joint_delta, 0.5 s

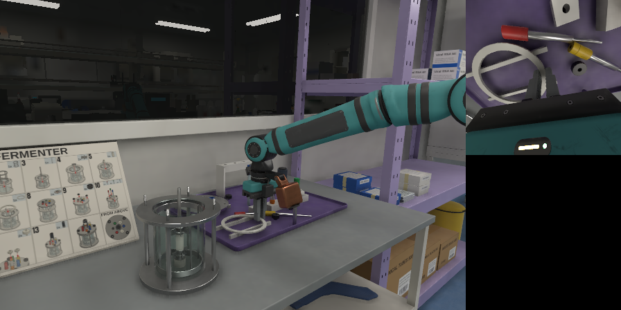R joints -14 10 101 0 68 -163, 721 166 828, 0 0 -100, -5 -100 0, 10. Base. Camera 18 842 1212, 77 -61 -19, -62 -78 2

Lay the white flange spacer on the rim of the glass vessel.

R499487459500555501490 B500500500
